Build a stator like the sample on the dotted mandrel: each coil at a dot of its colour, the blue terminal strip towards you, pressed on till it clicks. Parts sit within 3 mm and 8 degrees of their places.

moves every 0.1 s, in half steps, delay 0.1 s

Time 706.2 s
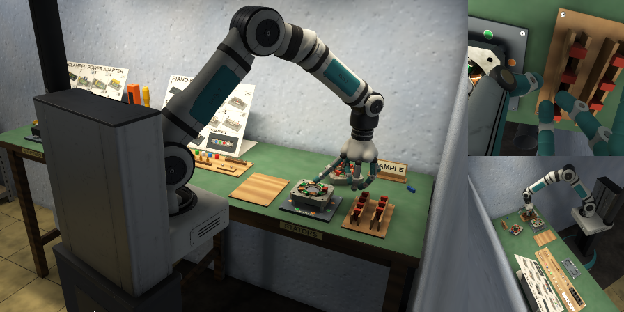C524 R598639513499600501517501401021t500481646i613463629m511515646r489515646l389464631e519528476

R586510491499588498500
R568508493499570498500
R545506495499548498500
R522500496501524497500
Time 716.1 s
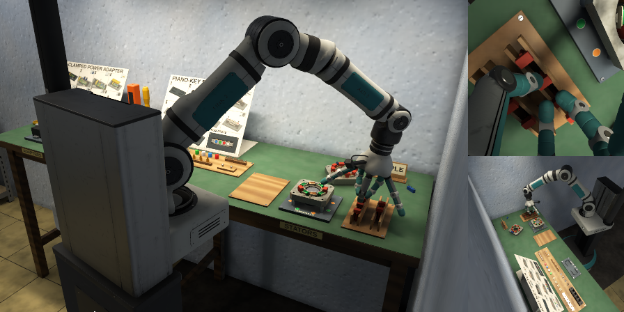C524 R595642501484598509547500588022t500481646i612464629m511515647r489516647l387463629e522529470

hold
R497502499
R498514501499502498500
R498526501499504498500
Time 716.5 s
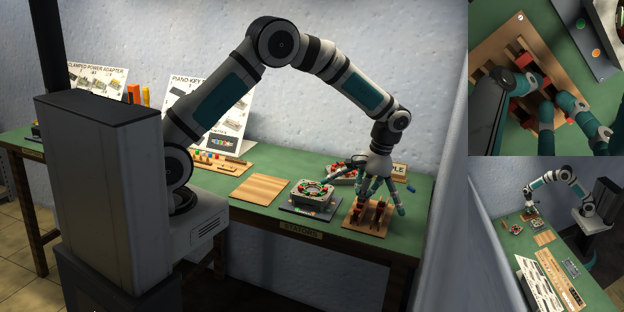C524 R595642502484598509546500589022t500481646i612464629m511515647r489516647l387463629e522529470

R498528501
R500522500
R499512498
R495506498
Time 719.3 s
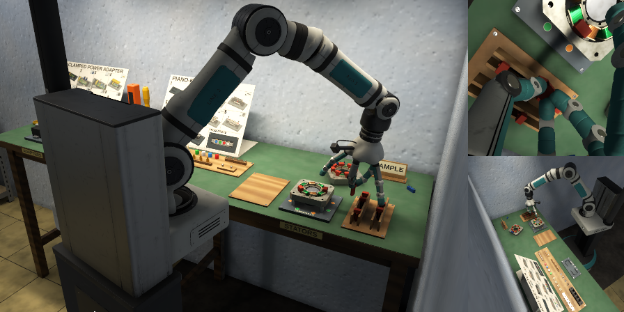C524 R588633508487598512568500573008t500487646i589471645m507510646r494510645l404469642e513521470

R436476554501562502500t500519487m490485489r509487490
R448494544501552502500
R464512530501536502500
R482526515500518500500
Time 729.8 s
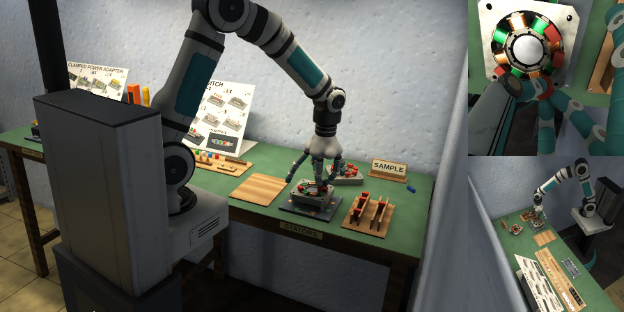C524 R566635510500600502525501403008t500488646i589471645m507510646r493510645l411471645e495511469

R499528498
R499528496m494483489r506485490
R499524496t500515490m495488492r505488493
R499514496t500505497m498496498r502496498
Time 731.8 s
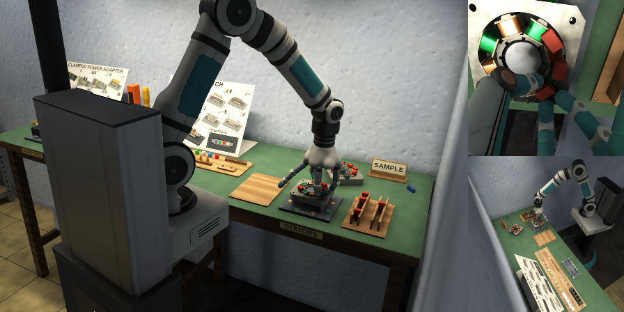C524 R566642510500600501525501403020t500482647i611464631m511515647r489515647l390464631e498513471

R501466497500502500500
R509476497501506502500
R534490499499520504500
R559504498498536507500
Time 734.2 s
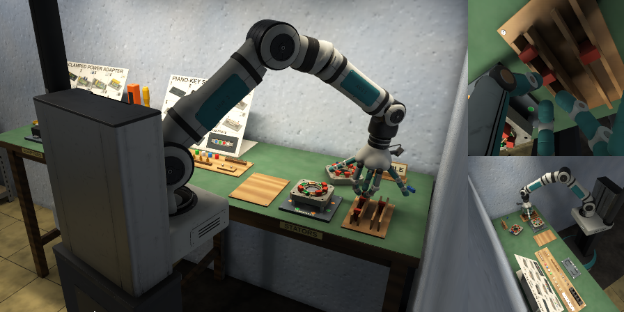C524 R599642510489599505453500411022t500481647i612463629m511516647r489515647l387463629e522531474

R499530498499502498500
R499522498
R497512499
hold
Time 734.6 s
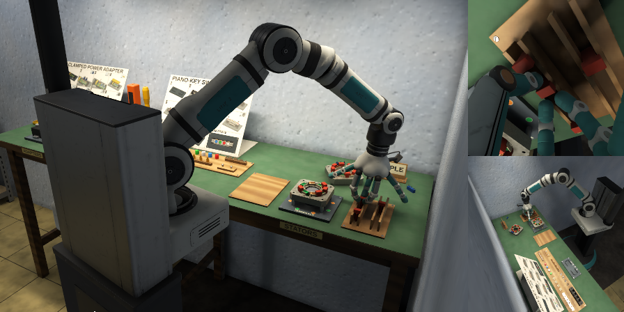C524 R599648510490599505452500412021t500481647i612463629m510515646r489515647l387463629e524533475

Rm501501501
Rt500502500m501500501r501498500
R498502501503500501500t500505500m499497501r503496500
Rt500505500r503496500
Rt500505500m499497501r504495500
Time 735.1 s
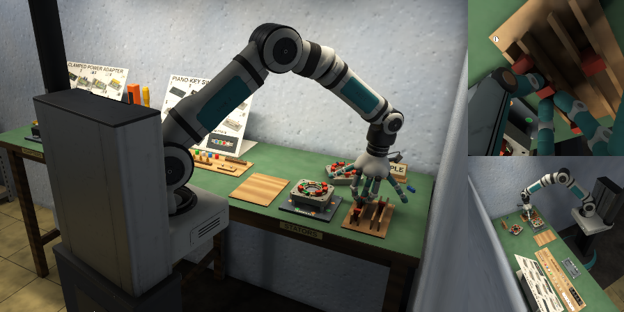C524 R599648510490599506452500412016t500484647i612463629m509513646r490513647l387463629e524533475

Rt500505500m499497501
Rt500500499m498497501r501499500
Rt500508495i499501502m497496497r504493495l501500501
R498504501500500500500t500515490i496501504m494491493r509488491l504501504
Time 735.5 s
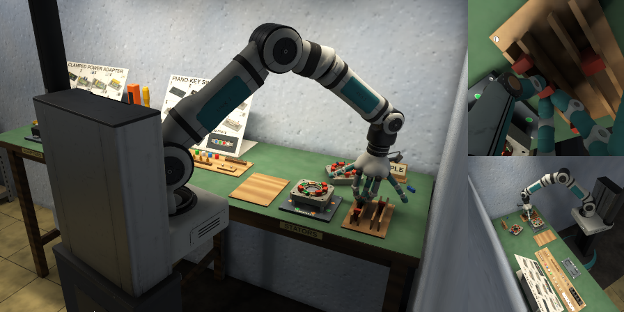C524 R599647510490599506452500412011t500485647i612463629m507511647r492511648l387463629e524533475

Rt500519488i494502505m492488491r510486489l507502506
Rt500520487i494502505m492488491r510485489l507502506
Ri494502505m492487491r510485488l506502505
Ri494502505l506502505
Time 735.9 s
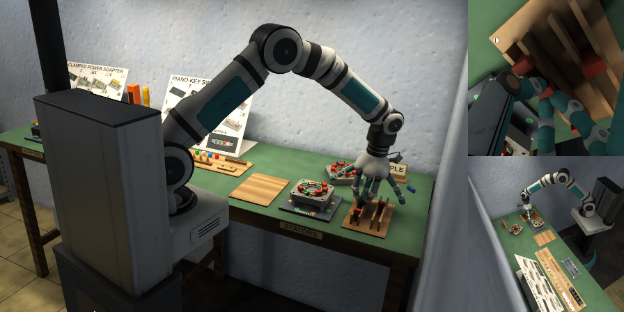C524 R599648510490599506452500412008t500487646i607465634m506510645r494510646l393465635e524533475

Ri494502505l506502505
R497496499i494502504r509485489l506502504
R497474499i494502504l503501502
R496448501
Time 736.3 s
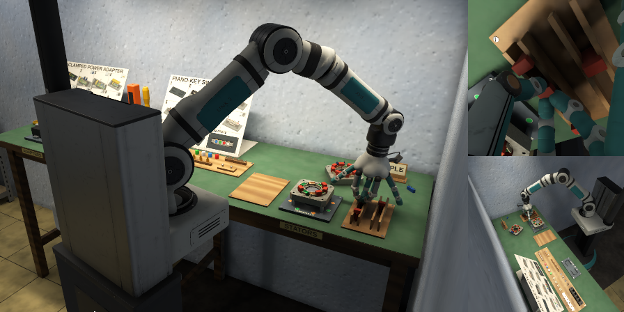C524 R599647510489599506452500412008t500487646i600468640m506510645r494509646l400468640e524533475

R482430509t500520487i495502503l503501502
R460430520
R436444535500502500500
R417460548i497501501
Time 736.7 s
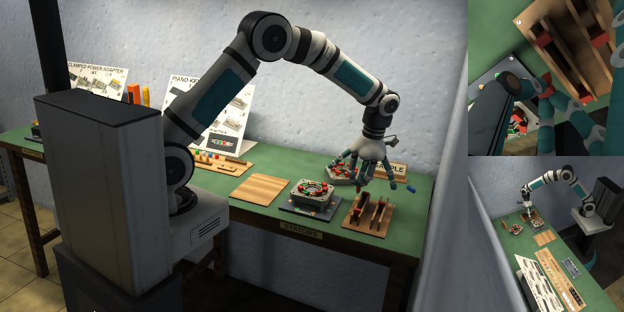C524 R592633514490599506452501412008t500488646i595470643m506510645r494510646l403468642e515524474

R408468553502502499500
R408472551
R420486545i497501501m493487491
R436502535
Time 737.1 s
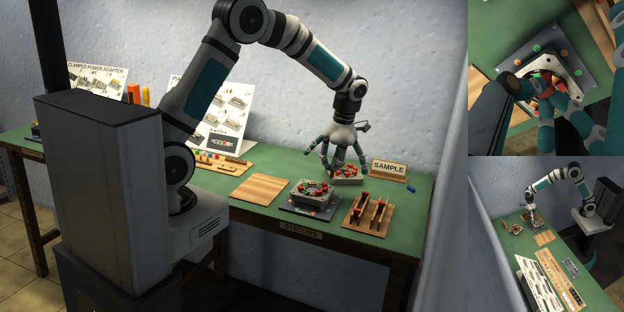C524 R575628524491599507451502413008t500488646i592470644m506510645r494510646l404469642e504517475

R463522521
R482534509
R494526500
hold
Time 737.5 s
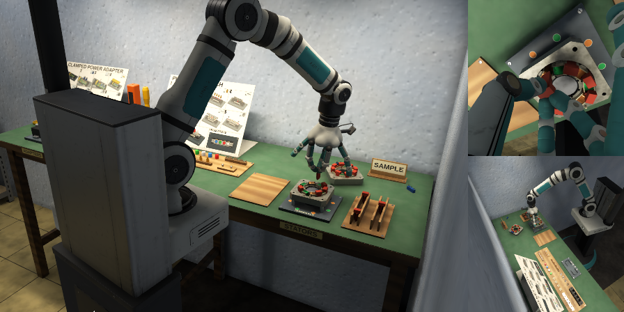C524 R568633528490599507451501413008t500488646i590471645m506510645r494510646l404469642e501516477

R499498498r508484489
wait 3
R501500497
hold
R501498497
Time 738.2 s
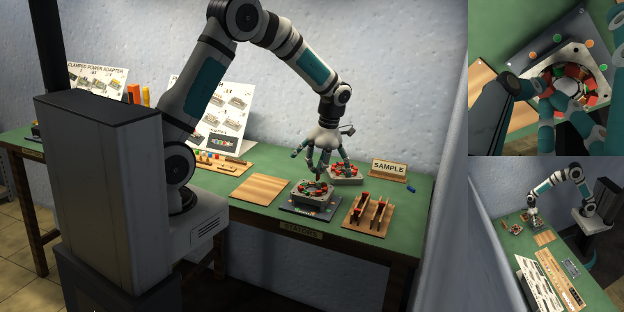C524 R568633528490599507451501413008t500487646i590471645m506510645r494509646l404469642e501516477

hold
hold
hold
R499508498500498500500
R499516498501494502500
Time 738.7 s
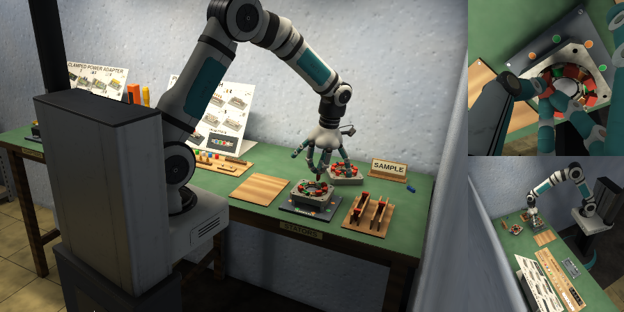C524 R568634528490599507452501413008t500487646i590471645m506510645r494509646l404469642e502517477

R499524498
R499528498502498499500
R497528497m493486491r507484490
R499524496t500515491m495489493r505488493
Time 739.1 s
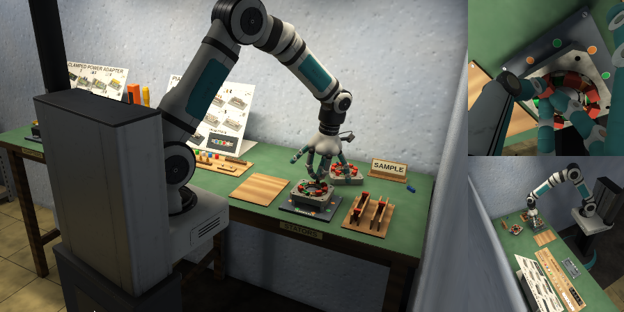C524 R568639528490599507454502411008t500487646i590471645m506510645r494509646l404469642e504518478

R499514498t500505497m498496498r502496498
Rt500499500m500501500r500500499
Rr500501500
Rm501501500
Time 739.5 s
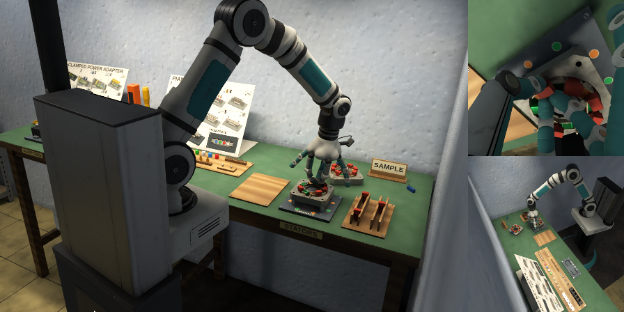C524 R568642528490599507454502411010t500485646i590471645m507511645r493510646l404469642e505519479

Rt500500499r500501499
Rt500498499m502502499r498502499
Rm501501499
Rt500498500r498502500
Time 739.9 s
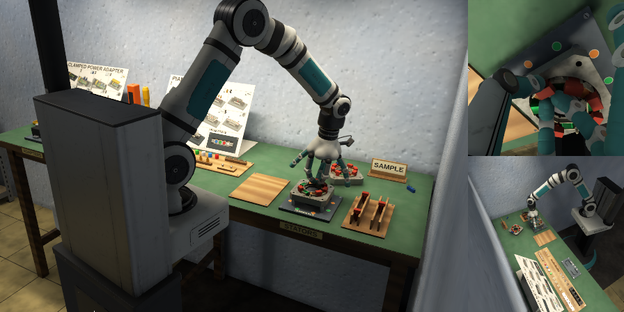C524 R568642528490599507454502411014t500484646i590471645m508512644r492512646l404469642e505519479

Ri508497496m501501501r498502501l495498496
Ri513496493m502501502l491497493
Rt500499501i513496492m502502502l490497493
Ri513496491r499501500l488497491
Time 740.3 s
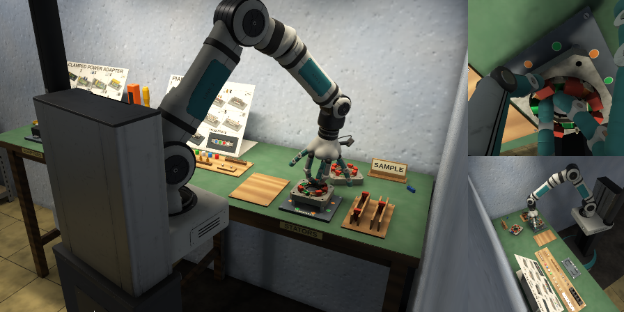C524 R568642528490599507454502411017t500483646i598468640m509513645r490514646l399467638e505519479

Ri510496492
Rm502502501
R499496498l498499498
R499482498
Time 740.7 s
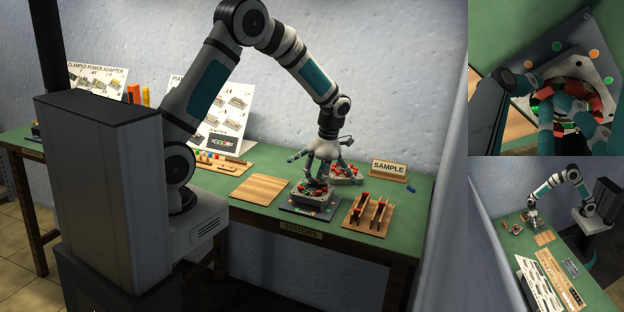C524 R568642528490599507454502411019t500482647i609464632m510514646r489515646l389464631e505519479

R501466497t500499500i501500499
R507466495i502500498l499499498
R521480493497500499500i502500498l498499498
R550494485496500495500i502499498l497499497
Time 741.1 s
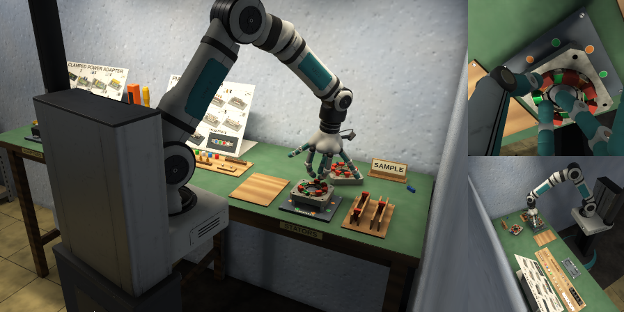C524 R570636528490599507454502411021t500481647i611464630m511515646r489515646l390464632e504518478

R576506475495500493500r500501500l497499497
R594510471495500493500
R601510469495500491500i501500500l498499498
R598508470495502491500l497499497
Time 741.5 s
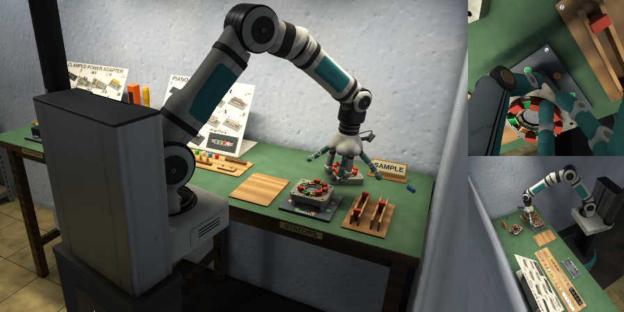C524 R586638523494600504454501411021t500481647i612463629m511515646r489515646l390464631e511523478

R587510471495502491500
R560516479495500493500l498500498
R533518491
R513512495
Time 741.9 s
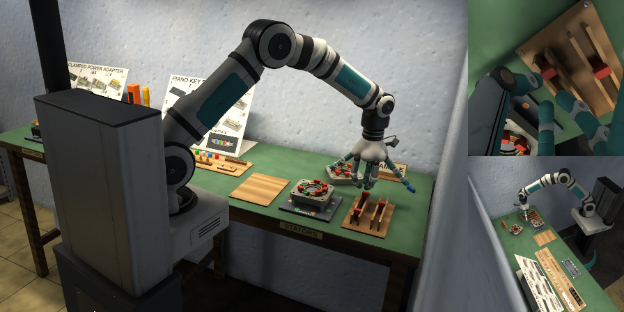C524 R603641518499600501453500412022t500481647i613463629m511515646r489516646l389464631e521531479

Rl497499497
hold
R497498499499500498500
Rl498499498
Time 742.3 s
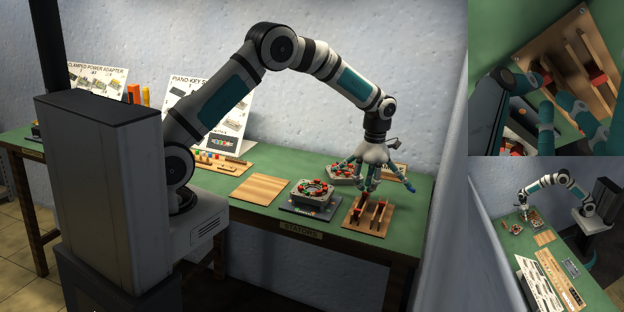C524 R604642518499600500453500412022t500481647i613463629m511515646r489516646l388464630e522533479

hold
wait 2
R498496501
hold
R497498499
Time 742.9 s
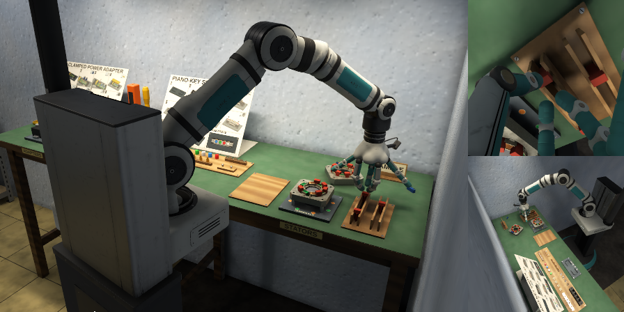C524 R604642518500600500453500412022t500481647i613463629m511515646r489516646l387463629e522532479

hold
R497498499
hold
R497506499
R500518500
R500526500
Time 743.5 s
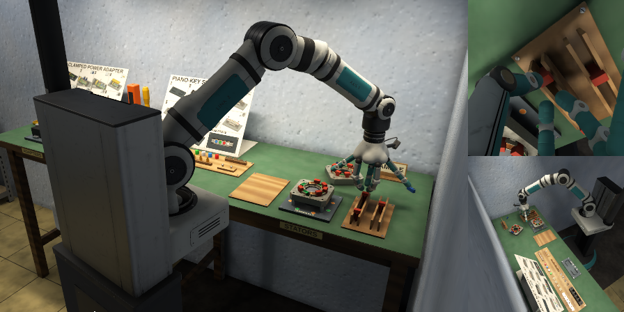C524 R603643518500600500453500412022t500481647i613463629m511515646r489516646l387463629e522532479

R500526500
R498516501
R497506499
hold
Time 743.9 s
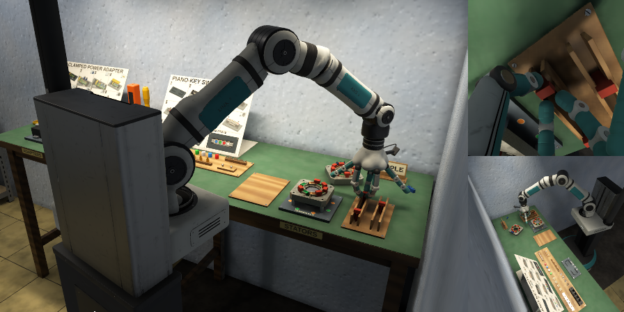C524 R604648518500600500453500412021t500481647i613463629m511515646r489516646l387463629e523535480

hold
Rt500504500m498498501r501498501
Rt500505500m497497501r502497501
Rt500505500m497497500r502496500
Rt500505500m496495500r503495500
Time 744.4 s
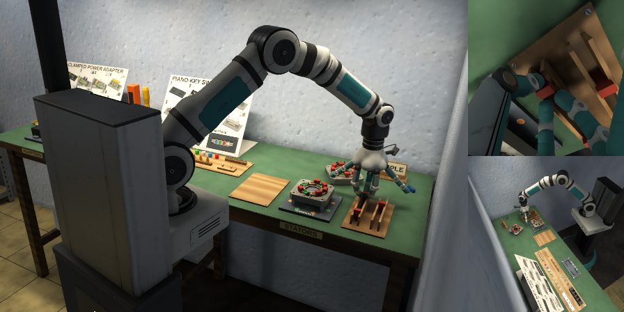C524 R604648518500600500453500412018t500484647i613463629m510514647r490514647l387463629e523535480

Rt500505500r503495500
Rt500502499m499499499r501499499
Rt500509494i498501501m496494495r505494495l502501502
Rt500515489i495502504m492489491r508489491l505502504
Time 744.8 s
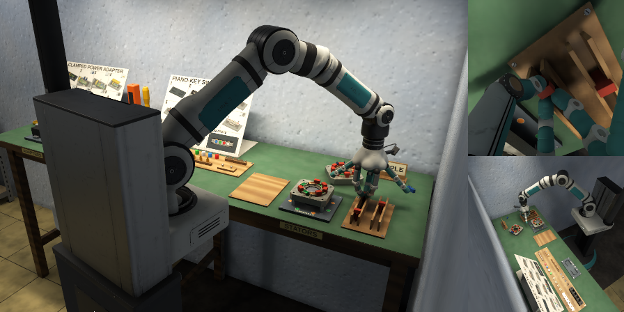C524 R604647518500600500453500412012t500486648i613463629m508511647r492512647l387463629e523535480

Rt500516489i494502505m492488491l507502507
Rt500518488i494502505m491486490r509486490
Rt500519488i494502505m490485490l506502505
Ri494502505r509485490l506502505
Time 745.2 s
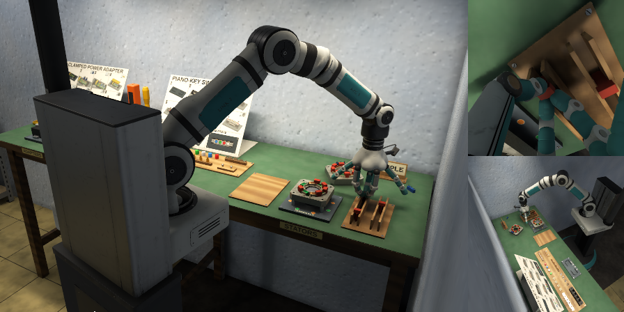C524 R604648518500600500453500412009t500488646i607465634m507511646r493511646l393465634e523535480

Ri494502504l506502504
R499486498t500519487i494502504m491485489l506502504
R499462498i493502504l506502504
R492438501502498499500i493502504l507502504
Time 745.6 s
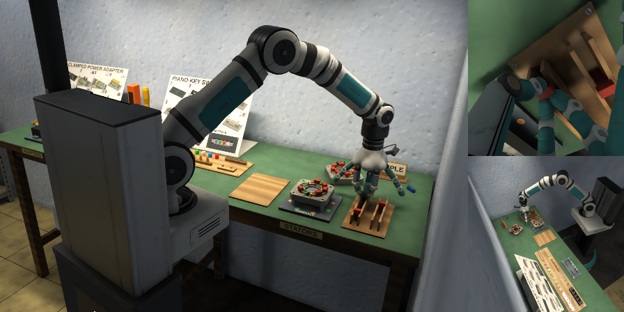C524 R604646518500600500453500412008t500488646i599468640m507510646r493510646l401468640e522533479

R480424505502492499500i493502504r508486490
R455432510500480500500i494502503
R428454517500464500500i495502502l503501502
R406470522500454500500
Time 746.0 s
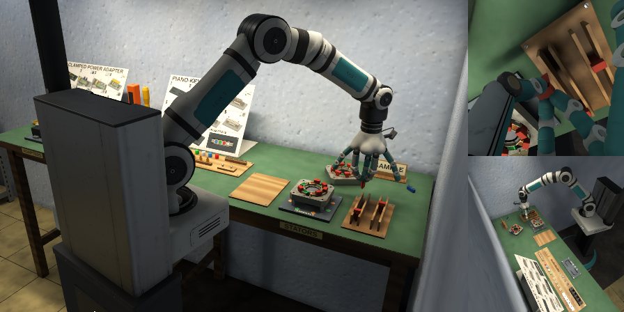C524 R599633519500600501460501409008t500488646i593470644m507510646r493510646l407469643e516527478

R399478525500450500500
R397480526500448500500
R397480526501448502500m492485490r508485490l500500499
R406488522501452502500
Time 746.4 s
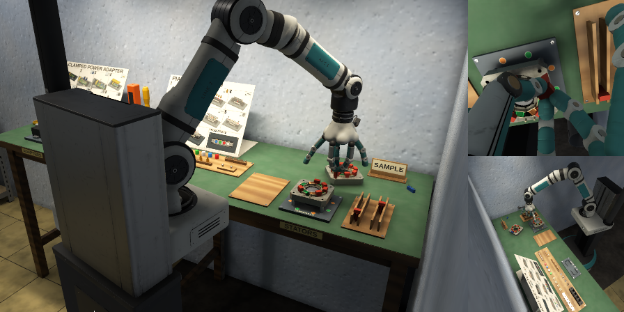C524 R578628524501600501495501400008t500488646i589471645m507510646r493510646l408470645e502517476

R422502519501460502500
R445520513501472502500l502501501
R472534505501486502500
R489532500
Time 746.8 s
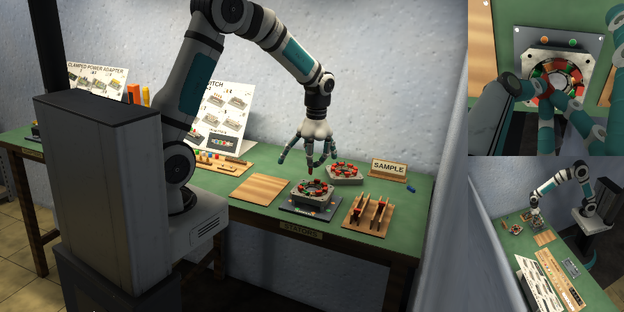C524 R561629529500600501525501403008t500488646i589471645m507510646r493510646l409470644e493512475

R497516497
hold
hold
hold
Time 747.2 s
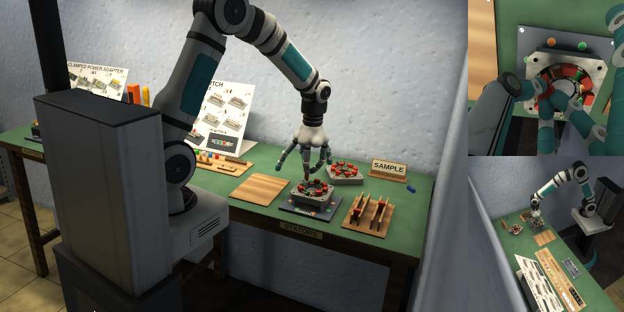C524 R560633529499600501526501404008t500488646i589471645m507510646r493510646l411471645e494513476

hold
hold
R501500497m493484489r507485490
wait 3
R500506500499498498500
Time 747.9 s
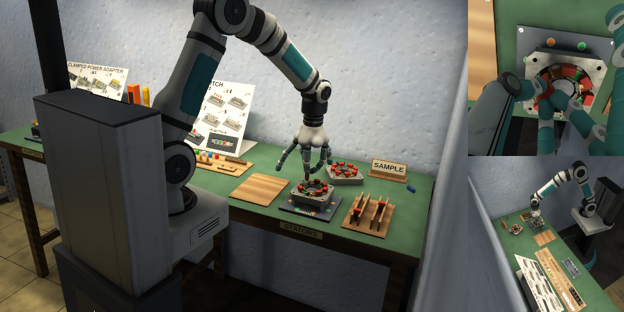C524 R560634529499600501526501404008t500488646i589471645m507510646r493510646l411471645e494513476

R500516500
R499524498497500499500
R499528498
R499528498
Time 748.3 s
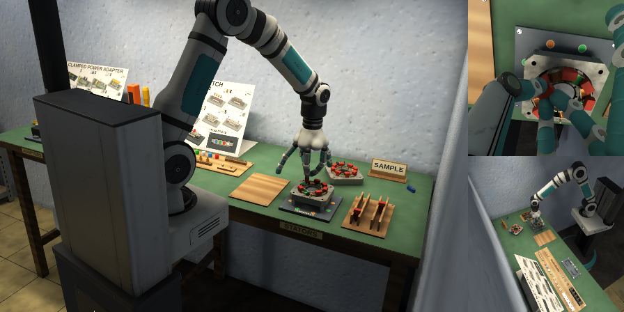C524 R560638529500600500527500404008t500488646i589471645m507510646r493510646l411471645e496515478

R499524498t500515491m495488493r505488493
R499514498t500505497m498496498r502496498
Rt500499500m500501500r500501500
hold
